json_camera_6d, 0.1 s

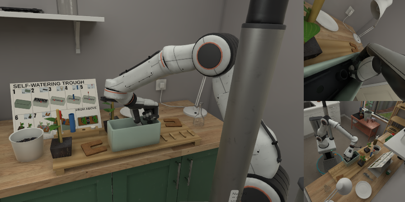R -24 129 986, 22 91 36, 54 -42 73, 6, tips 22 48 176, 22 88 178, 9 64 89, -15 61 79, -31 60 72. Base. Camera 579, 5 -93 -35
{"arm": {"position": [-0.024, 0.129, 0.986], "rotation": [-0.810, -0.034, 0.586, 0.543, -0.423, 0.726], "gripper": 0.006, "thumb": [0.022, 0.048, 0.176], "index": [0.022, 0.088, 0.178], "middle": [0.009, 0.064, 0.089], "ring": [-0.015, 0.061, 0.079], "little": [-0.031, 0.060, 0.072]}, "base": [0.000, 0.000, 0.000]}

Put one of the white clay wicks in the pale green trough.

{"arm": {"position": [-0.024, 0.129, 0.986], "rotation": [-0.810, -0.035, 0.586, 0.543, -0.423, 0.725], "gripper": 0.000, "thumb": [0.022, 0.052, 0.175], "index": [0.022, 0.084, 0.177], "middle": [0.009, 0.064, 0.089], "ring": [-0.015, 0.061, 0.079], "little": [-0.031, 0.060, 0.072]}, "base": [0.000, 0.000, 0.000]}
